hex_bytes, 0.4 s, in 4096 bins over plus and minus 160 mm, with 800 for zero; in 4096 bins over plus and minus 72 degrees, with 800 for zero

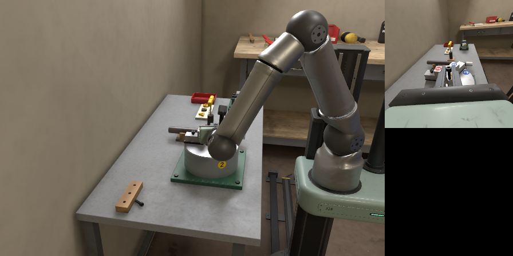R 76 477 991, -1 20 98, 100 0 1, 12. Base. Camera 677, 0 44 90, 100 0 0

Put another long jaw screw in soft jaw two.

7588897DE81B8677FFFFC800800800
